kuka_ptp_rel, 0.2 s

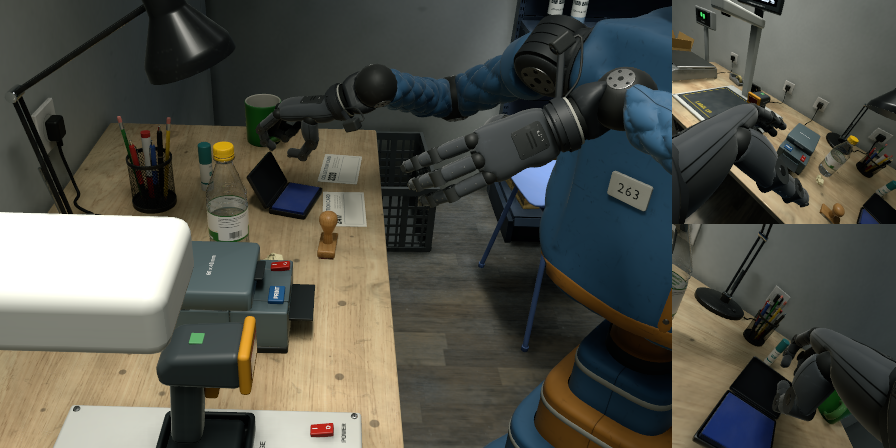R joints -29 48 45 135 12 -87 60, 341 -609 104, 18 -31 -93, 48 -80 36, 10, tips 17 28 108, 26 65 109, 6 44 75, -13 40 66. L joints 99 7 -80 116 -141 73 -41, 431 -188 282, 6 -82 -58, -100 -7 1, 94, tips 17 9 123, 29 -101 125, 6 -102 125, -17 -101 121. Torso joints 335. Camera 1076 268 673, -60 -60 -53, -72 70 2

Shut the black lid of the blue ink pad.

R: PTP_REL {A1 0.01, A2 0.02, A3 0.05, A4 -0.02, A5 0.05, A6 -0.01, A7 -0.03}
R: GRIP(55.5)
R: SET_thumb({thumb_x -1.1, thumb_y -33.4, thumb_z 10.4})
R: SET_index({index_x 3.4, index_y 36.6, index_z 3.9})
R: SET_middle({middle_x 0.0, middle_y 29.5, middle_z 29.4})
R: SET_ring({ring_x -0.5, ring_y 13.5, ring_z 26.1})
L: GRIP(93.9)
